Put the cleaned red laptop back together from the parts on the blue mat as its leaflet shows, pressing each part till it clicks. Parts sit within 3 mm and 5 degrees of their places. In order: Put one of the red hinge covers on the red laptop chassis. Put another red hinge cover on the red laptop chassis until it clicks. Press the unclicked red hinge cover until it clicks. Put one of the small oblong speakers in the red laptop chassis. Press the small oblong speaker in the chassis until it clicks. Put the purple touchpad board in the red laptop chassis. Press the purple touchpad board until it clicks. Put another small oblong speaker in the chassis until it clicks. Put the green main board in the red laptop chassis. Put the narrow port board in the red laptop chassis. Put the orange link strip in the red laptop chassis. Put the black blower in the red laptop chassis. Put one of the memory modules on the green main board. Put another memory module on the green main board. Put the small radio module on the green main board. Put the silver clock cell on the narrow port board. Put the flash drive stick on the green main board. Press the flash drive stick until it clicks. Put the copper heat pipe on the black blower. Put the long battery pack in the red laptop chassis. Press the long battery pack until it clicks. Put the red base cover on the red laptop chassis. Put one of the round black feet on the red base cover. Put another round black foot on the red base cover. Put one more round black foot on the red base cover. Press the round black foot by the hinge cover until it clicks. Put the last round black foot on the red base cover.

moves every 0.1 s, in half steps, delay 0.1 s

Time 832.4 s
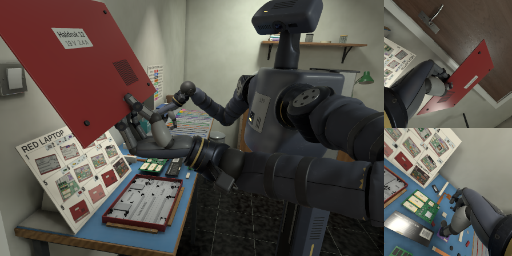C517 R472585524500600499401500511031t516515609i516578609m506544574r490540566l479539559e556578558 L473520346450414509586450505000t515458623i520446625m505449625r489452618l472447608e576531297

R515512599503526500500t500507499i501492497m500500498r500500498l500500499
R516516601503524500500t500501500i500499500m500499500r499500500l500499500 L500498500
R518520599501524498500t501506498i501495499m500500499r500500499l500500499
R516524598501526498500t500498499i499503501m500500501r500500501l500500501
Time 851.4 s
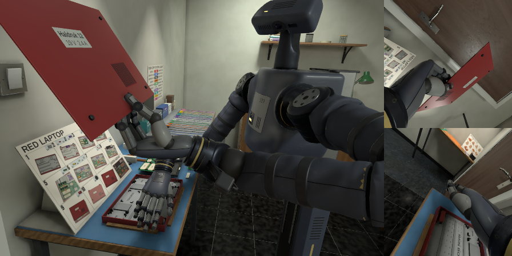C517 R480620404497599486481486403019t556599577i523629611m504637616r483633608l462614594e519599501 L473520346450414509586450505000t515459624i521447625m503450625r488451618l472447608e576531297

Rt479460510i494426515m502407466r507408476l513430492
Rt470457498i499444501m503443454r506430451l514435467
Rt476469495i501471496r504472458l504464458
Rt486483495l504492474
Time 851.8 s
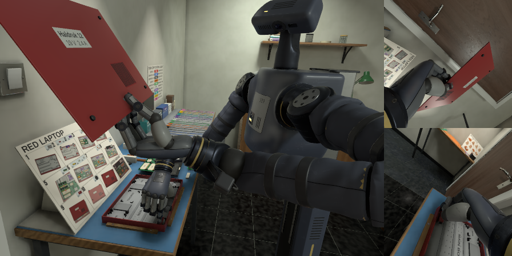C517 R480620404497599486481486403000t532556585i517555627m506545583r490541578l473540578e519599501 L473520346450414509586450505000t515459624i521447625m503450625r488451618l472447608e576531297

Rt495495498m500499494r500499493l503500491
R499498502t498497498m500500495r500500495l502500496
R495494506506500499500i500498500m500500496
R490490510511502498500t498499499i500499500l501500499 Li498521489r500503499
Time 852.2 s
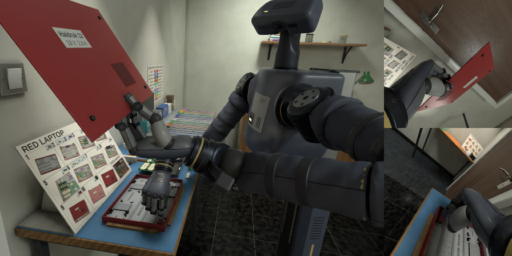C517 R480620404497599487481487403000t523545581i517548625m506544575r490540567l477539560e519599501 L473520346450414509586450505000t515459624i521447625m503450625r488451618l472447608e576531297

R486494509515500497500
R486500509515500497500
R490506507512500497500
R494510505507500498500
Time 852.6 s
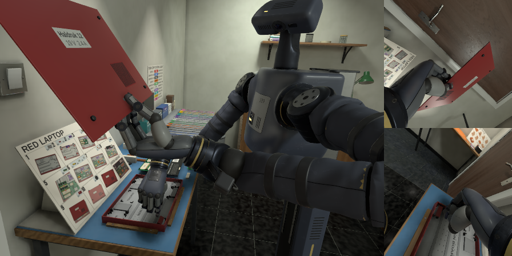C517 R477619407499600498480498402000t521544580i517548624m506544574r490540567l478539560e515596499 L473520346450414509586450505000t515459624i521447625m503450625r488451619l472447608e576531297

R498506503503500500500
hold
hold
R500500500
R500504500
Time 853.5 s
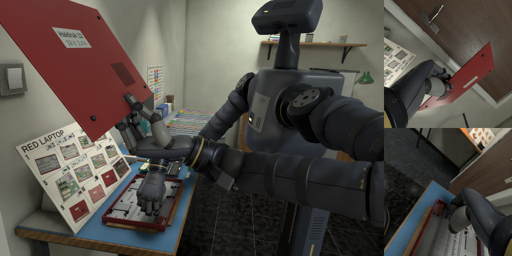C517 R476622407500600500480500402000t521544580i517548624m506544574r490540567l478539560e514596498 L473520346450414509586450505000t515459624i522447625m503450625r488451619l472447608e576531297

R504504498
R506502499
R506500499
R506500499
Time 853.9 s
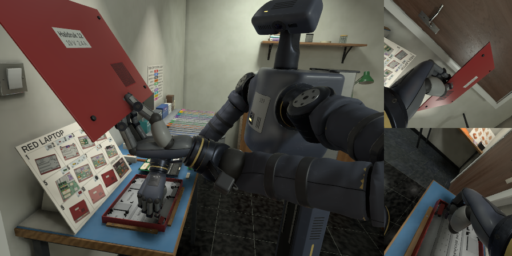C517 R477623407500600500480500402000t521544580i517548624m506544574r490540567l478539560e515596498 L473520346450414509586450505000t515459624i522447625m503450625r488451619l472447608e576531297

R506500499
hold
hold
R500492500
R499484502
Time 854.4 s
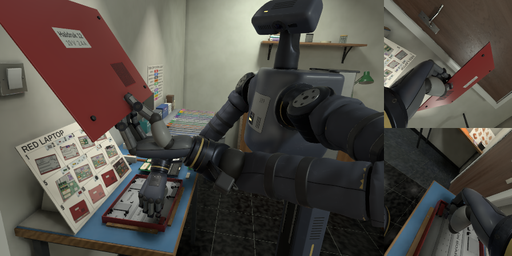C517 R478623407500600500480500402000t521544580i517548625m506544574r490540567l478539560e515597498 L473520346450414509586450505000t515459624i522447625m503450625r488451619l472447608e576531297

R499484502
R499490502
hold
hold
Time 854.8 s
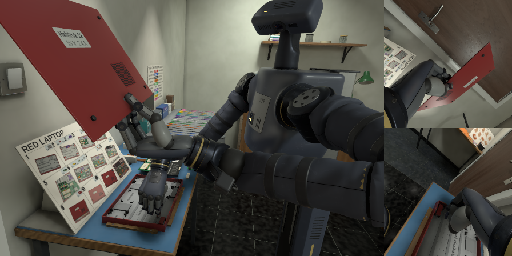C517 R478620407500600500480500402000t521544580i517548625m506544574r490540567l478539560e514596498 L473520346450414509586450505000t515459624i522447625m503450625r488451619l472447608e576531297

R500498500
Lt501461476m502515491r501504498
hold
hold
R500490500 Lm500513493
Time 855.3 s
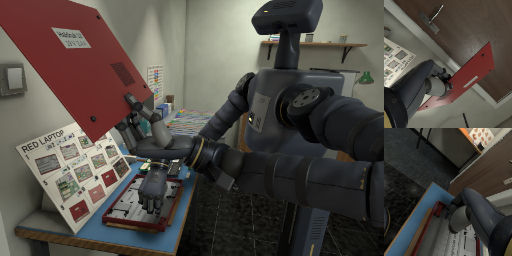C517 R478620407500600500480500402000t521544580i517548625m506544574r490540567l478539560e514596498 L473520346450414509586450505000t515459624i522447625m505449625r489452618l472447608e576531297

R500480500
R500478500 Lm499511494
R500484500 Lm497509495
R500492500 Lm498510494
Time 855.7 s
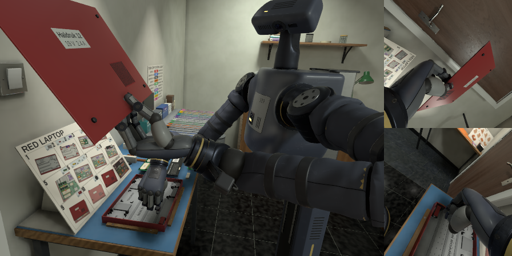C517 R477616407500600500480500402000t521544580i517548625m506544574r490540567l478539560e512595497 L473520346450414509586450505000t515459624i522447625m504449625r489452618l472447608e576531297

Lm501514491
Lm502515491
hold
Lm500511494
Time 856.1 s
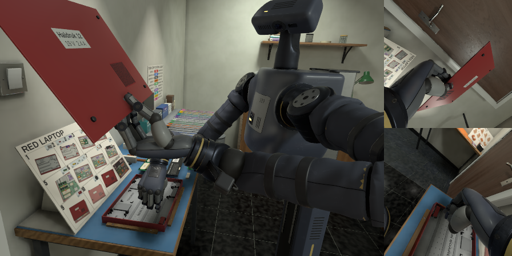C517 R477615407500600500480500402000t521544580i517548625m506544574r490540567l478539560e512595497 L473520346450414509586450505000t515459624i522447625m505449625r489452618l472447608e576531297

hold
hold
Rt500500507i499509502 Lm497508496r500504497
Rt498491529i498522504
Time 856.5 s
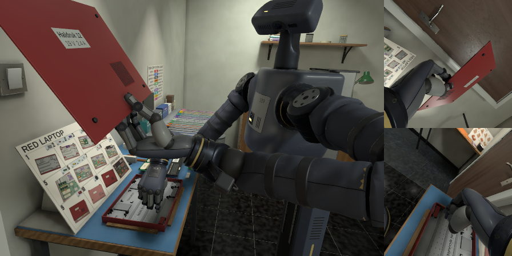C517 R477615407500600500480500402000t521544582i517549625m506544574r490540567l478539560e512595497 L473520346450414509586450505000t516459624i522448625m508449625r488452618l472447608e576531297

Rt495467543i497542503
Rt495449534i499548497 Lm499512494r501503498
Rt496456515l501500500
Rt499473500i501517496
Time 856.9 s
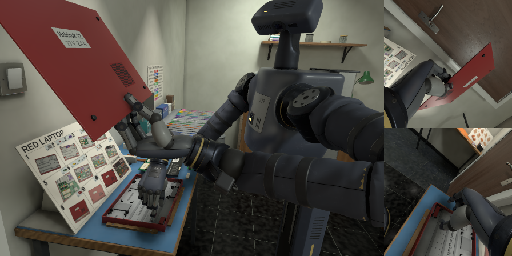C517 R477615407500600500480500402049t516505626i515596626m506544574r490540567l478539560e512595497 L473520346450414509586450505000t515459624i522447625m507449625r488451618l472447608e576531297

Rt499489497
Lt501461476m498511494
hold
Rt500499500
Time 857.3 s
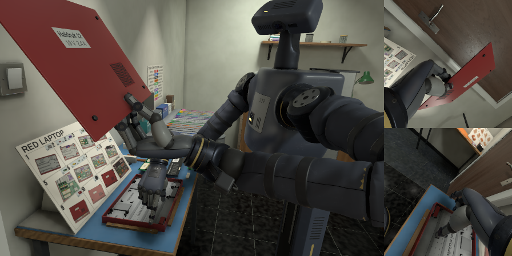C517 R477615407500600500480500402071t515488623i515605624m506544574r490540566l479539560e512595497 L473520346450414509586450505000t515459624i522447625m507449625r489451618l472447608e576531297

R501496508500504500500t500512502i500488502
R502488524502510501500t500518502i499483502
R502484544502520504500t500515501i499485501
R502486567501532506500t500510500i500490500
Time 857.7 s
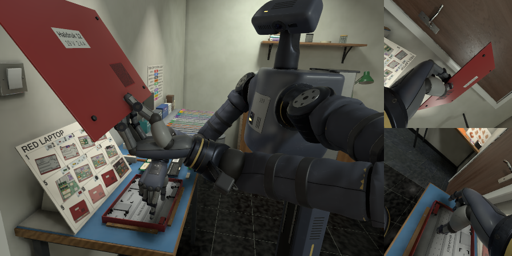C517 R477613412498600501472500404048t515503625i515589626m506544574r490540566l479539560e514595501 L473520346450414509586450505000t515459624i522447625m507449625r489451618l472447608e576531297

R502488587502542507500t500510500i500490500
R503490598505546506500t500513500i500490500e548514559
R504494601505548506500i500489500
R502496600505550506500t500509500i500488500 Lt502461476i497520489m498512493
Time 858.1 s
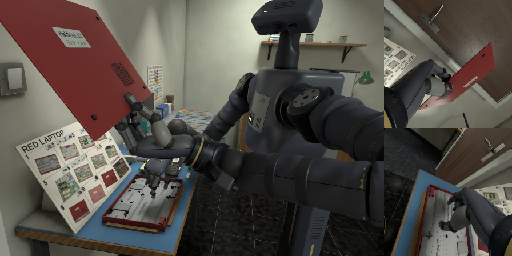C517 R477611430494600503445500416031t515515625i515579626m506544574r490540566l479539560e521598512 L473520346450414509586450505000t515459624i522447625m506449625r489451618l472447608e576531297

R501498601506550505500t500508500i500486500
R501498601509550504500t500510500i500493500 Lm500514492
R502500602509550504500t500505499i500495499 Lm504515491
R502502602509550504500t501515496i502482495m500500498r500501498l500501498
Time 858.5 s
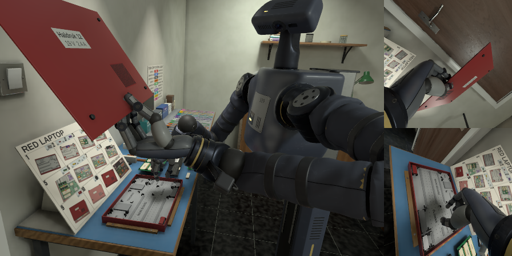C517 R476611455493599511415500447013t515526625i515566626m506544574r490540566l479539560e534598527 L473520346450414509586450505000t516459624i522447624m505449625r489451618l472447608e576531297

R499502603508550503500t500504500i500497500m500500501r500501500l500501500 Lt501461476i497520490m500513493
R498502602509550502500t501510497i502491497m500500499r500500499l500500499
R499504603510550500500t500495502i499508502m500500501r500500501l500500501
R499506603510550500500t500497501
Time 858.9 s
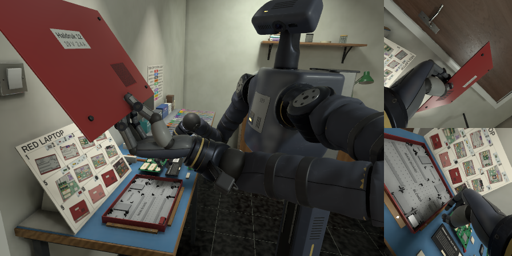C517 R476611478496598519402500482000t516535623i517556623m506544574r490540566l478539559e542597535 L473520346450414509586450505000t516459624i521447625m505449625r489452617l472447608e576531297

R499508603510550500500
R499510603511550498500
R499512603510550497500
R497514603510550497500
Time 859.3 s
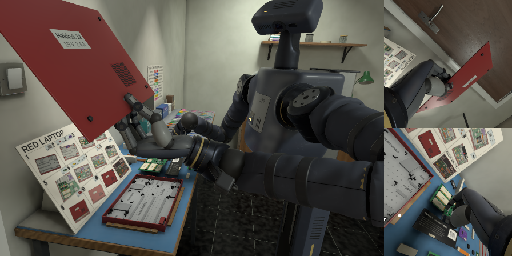C517 R475613501505597525402500520008t515530624i516563625m506544574r490540566l478539560e548595539 L473520346450414509586450505000t516459624i521447625m505449625r489452617l472447608e576531297

R498516602510548497500
R499518597509546494500e505492514
R499524587508542496500e503492510
R498528569507534498500
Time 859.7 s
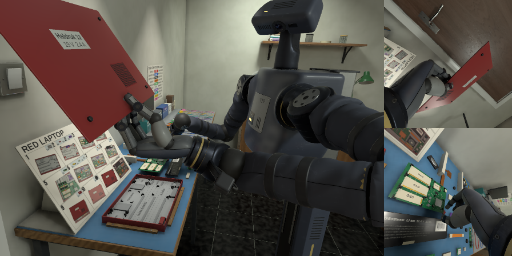C517 R474617522517595527415500552008t515530624i516563625m506544574r490540566l478539560e550594542 L473520346450414509586450505000t516459624i521447625m505449625r489452617l472447608e576531297

R501530548505524496500
R502526524502512497500
R500520507
R500512500
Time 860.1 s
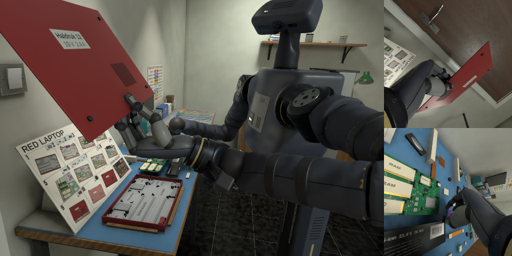C517 R474622529521594527421500561008t515530624i516563625m506544574r490540566l478539560e551594542 L473520346450414509586450505000t516459624i521447625m505449625r489452617l472447608e576531297

hold
R500500500
Li498521489r500502499
hold
hold
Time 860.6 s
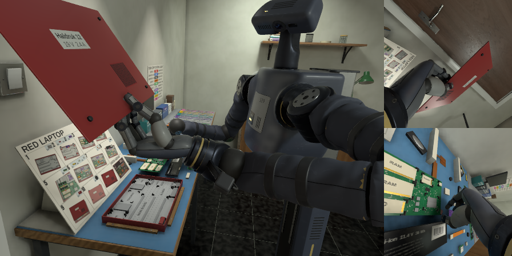C517 R474623529521594527421500561008t515530624i516563625m506544574r490540566l478539560e551594541 L473520346450414509586450505000t516459624i521447625m505449625r488452618l472447608e576531297

R500510500499500502500
R500520497
R500522497
R500516500
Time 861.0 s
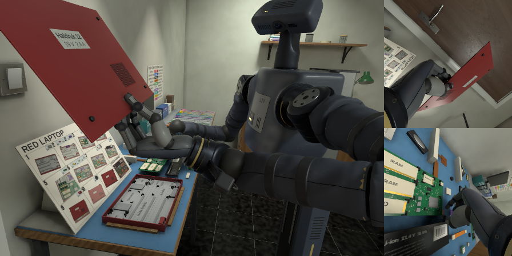C517 R474626528521594527421500561008t515530624i516563625m506544574r490540566l478539560e552595541 L473520346450414509586450505000t516459624i522447625m505449625r488451618l472447608e576531297

R500508500
R500504500
hold
hold
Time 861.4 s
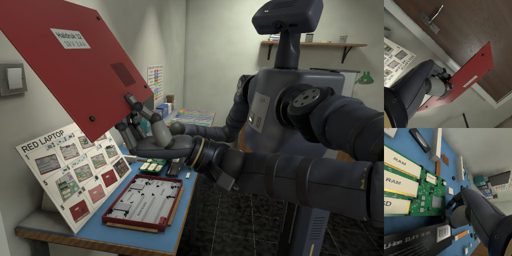C517 R474627528521594527421500561008t515530624i515563625m506544574r490540566l478539560e552595541 L473520346450414509586450505000t516459624i522447625m505449625r488451618l472447608e576531297

Rt500505500i500495500
hold
Rt500505500i501495500
R503504500500500500500t500505500i501493500
Rt500501500i500496499
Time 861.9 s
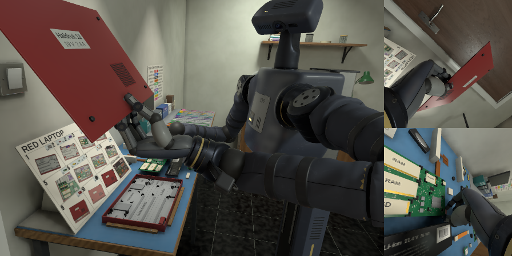C517 R474627528520594527421499561003t515534625i515561627m506544574r490540566l478539560e552595541 L473520346450414509586450505000t516459624i522447625m505449625r488451618l472447608e576531297

R503506500t501505498i501492497m500500499r500500499l501500499
Rt501509496i502488495m500500497r500500497l501500497
Rt501512496i502487495
Rm500500497r500500497l501500497
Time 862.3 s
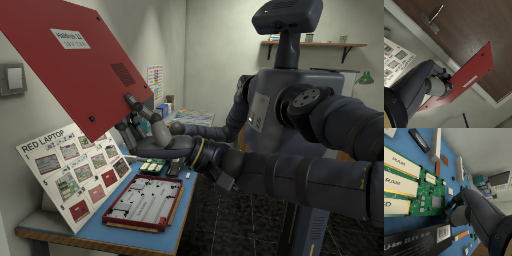C517 R474627528520594527421499561001t515535624i516559626m506544572r490540564l479539558e552595541 L473520346450414509586450505000t516459624i522447625m505449625r488451618l472447608e576531297

Rm500500497r500500497l500500498
Rt502511497m500500497l500500498
Rm500500497r500500497l500500498
hold
R503504502m500500497r500500497l500501498
R504502508
R504502511
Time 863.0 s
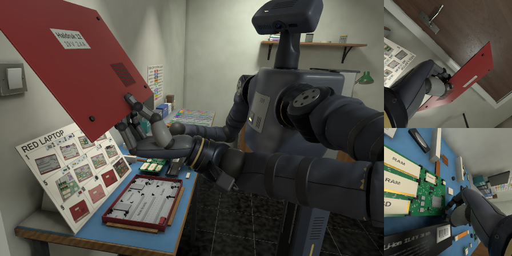C517 R474627528520594527421499561001t515535624i516558625m506544567r491540559l479540554e552595541 L473520346450414509586450505000t516459624i522447625m505449625r488451618l472447608e576531297

R505502514m500500497r499501498l500501498 Lt500461476m501514492r500502499
R503494512
R501484508
R499470504t500509497i501493498m500501499r500502499l500501499 Lt501461476m503516490
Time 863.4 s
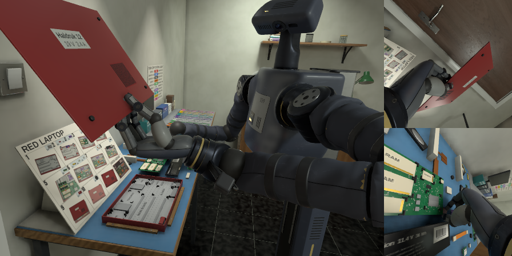C517 R474626531520594527421500561001t516535624i516557625m506544564r490541557l478541551e553594542 L473520346450414509586450505000t515459624i522447625m502450625r488451618l472447608e576531297

R496456502t500501500i500499500r500502500l500500501
R486438502t499500500i500499500m500500501r500501501e467486510
R471424508t500502499i500497499 Lm502515491
R466436509t500500502i500501502m500499511r500498509l501498508
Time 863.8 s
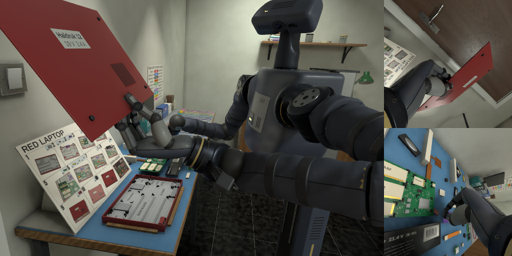C517 R473617531520594527421499561000t515541623i517552624m507545563r490543557l478541552e549592544 L473520346450414509586450505000t515459624i522447625m504450625r488452618l472447608e576531297

R481470505r500498509 L500500500
Rt500501501i500499501
R502500501
R502494501t500503499i500497499
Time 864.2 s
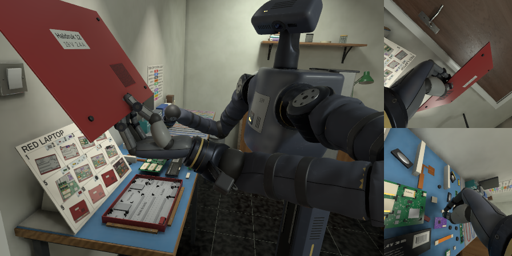C517 R468608532520594527421500561000t515540625i517553626m507544574r490540566l479539559e543590544 L473520346450414509586450505000t515459624i522447625m503450625r488452618l472447608e577530297

R500476500t500499499i500501499
R495458496499498502500t500493500i499507500e476460535
R498458496t500491500i499510500e468402581
R503464502501502498500t500492500e472398577
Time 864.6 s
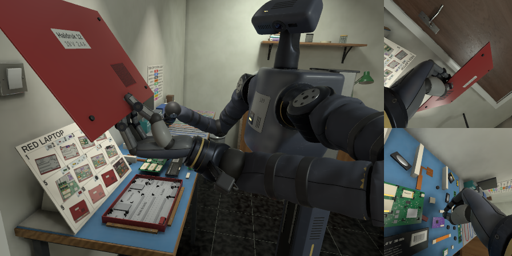C517 R468602531519594527420499560000t515536624i516556625m507544574r490540566l479539560e538580552 L473520346450414509586450505000t515459624i522447625m503450625r488452618l472447608e577530297

R504466505i499505500e479422547
R502468501t500498500e483438532
R500470500e488448526
R500480500e492466517
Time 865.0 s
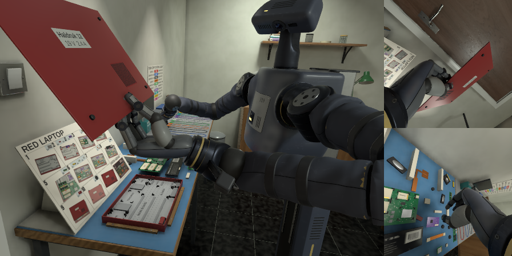C517 R468595532520594528421499561008t515530624i515563625m507544574r490540566l479539560e534565560 L473520346450414509586450505000t515459624i522447625m503450625r488452618l472447608e577530297

R502492501
hold
hold
hold
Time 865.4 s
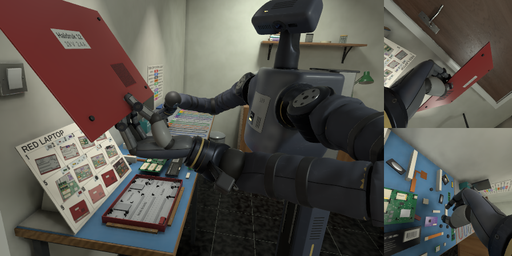C517 R468593532520594527421499561008t515530624i515563625m507544574r490540566l479539560e533564561 L473520346450414509586450505000t515459624i522447625m503450625r488452618l472447608e577530297

R504498498495500504500t500497500i500503500
R507496498488500509500
R512504497483498515500i500503500
R515520494479498517500
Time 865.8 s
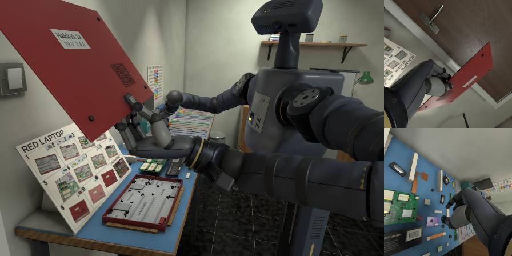C517 R469593532516596521421500561012t515528624i515565625m507544574r490540566l479539560e535562562 L473520346450414509586450505000t515459624i522447625m503450625r488452618l472447608e577530297

R515546494477500517500
R515570494475500519500
R512582494481498515500
R508582496488498509500
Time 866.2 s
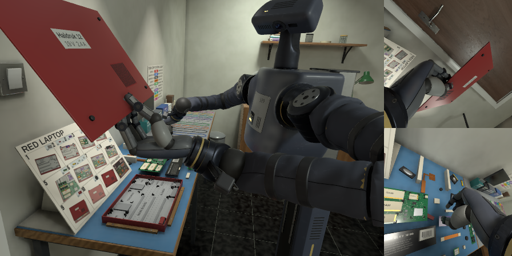C517 R472605530503600505420500561013t515527624i515566625m507544574r490540566l479539560e548557568 L473520346450414509586450505000t515459624i522447625m503450625r488452618l472447608e577530297

R504574498494500505500
R502560497
R501542498499500502500
R502526501
